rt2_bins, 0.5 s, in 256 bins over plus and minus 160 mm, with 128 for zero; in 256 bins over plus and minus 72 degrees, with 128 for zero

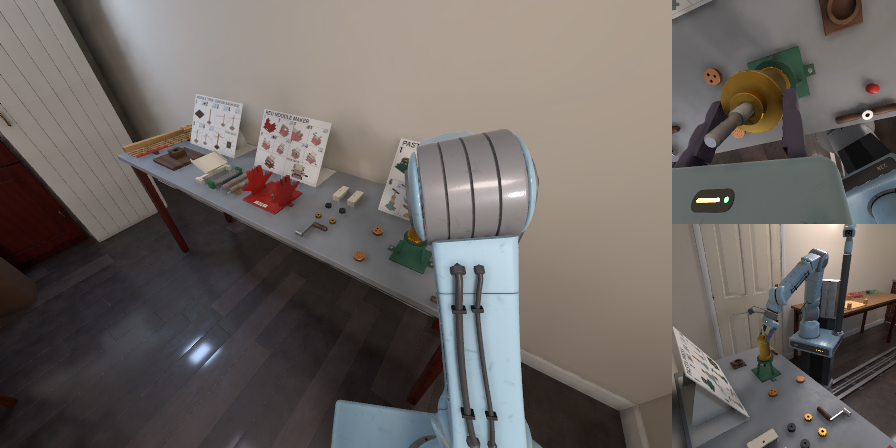R 602 -17 199, 41 -25 -88, -51 -86 1, 58. Base. Camera 24 195 641, 75 9 -65, 12 -99 0

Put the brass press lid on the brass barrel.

0 120 143 128 128 128 53 83 128 128 128
